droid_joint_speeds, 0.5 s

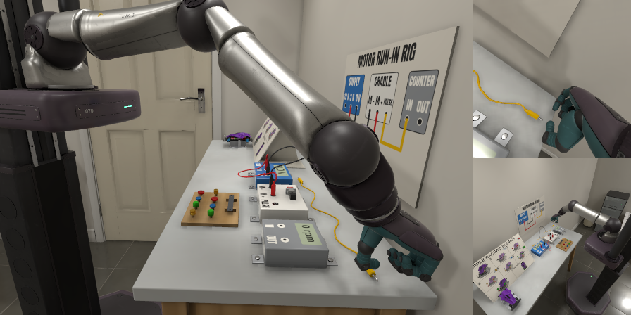R joints -2 86 -41 49 -84 -49 101, 753 -74 32, -4 12 -99, 94 35 0, 12, tips 17 28 106, 17 66 107, 6 43 74, -10 41 65, -22 40 60. Torso joints 782. Base. Camera 628 -470 315, -28 92 -28, 95 30 1

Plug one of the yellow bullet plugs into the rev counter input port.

[-0.04, 0.00, 0.03, 0.06, 0.04, 0.04, -0.04, 0.88, 0.000, 0.000, 0.000, 0.000, 0.000, 0.000, 0.000, 0.000, 0.000, 0.000, 0.000, 0.000, 0.000, 0.000, 0.000, 0.000, 0.000, 0.000, 0.000]
